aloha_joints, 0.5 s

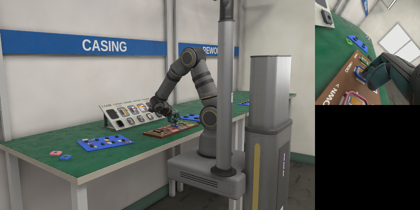R joints -6 16 -9 125 -67 63 140, 397 -183 28, 5 -36 -93, -11 -93 35, 0, tips 18 37 68, 14 41 105, 5 37 63. Torso joints 417. Base. Camera -472 998 364, 64 -76 -15, -77 -64 -2
[-0.096, 0.276, -0.159, 2.175, -1.172, 1.098, 2.447, 0.00, 0.018, 0.037, 0.068, 0.014, 0.041, 0.105, 0.005, 0.037, 0.063, 0.417, 0.000, 0.000, 0.000]

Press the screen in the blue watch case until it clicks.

[-0.101, 0.283, -0.162, 2.175, -1.180, 1.097, 2.461, 0.00, 0.018, 0.038, 0.068, 0.014, 0.041, 0.105, 0.006, 0.037, 0.063, 0.416, 0.000, 0.000, 0.000]
